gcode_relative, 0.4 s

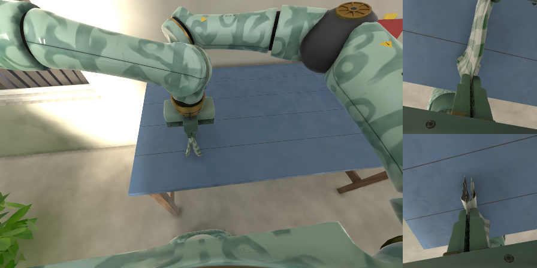R 527 -10 163, -11 1 -99, -1 -100 -1, 3. L 413 -11 163, 9 0 -100, -1 -100 0, 3. Base. Head -7 54. Camera 161 -9 509, 58 -7 -81, -12 -99 0

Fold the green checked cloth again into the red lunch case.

T1 G91 G1 X6.0 Y-8.7 Z12.0 A1.5 B-0.2 C-9.0 S0.0
T2 G91 G1 X9.0 Y7.3 Z11.4 A1.7 B-0.5 C-8.7 S0.0
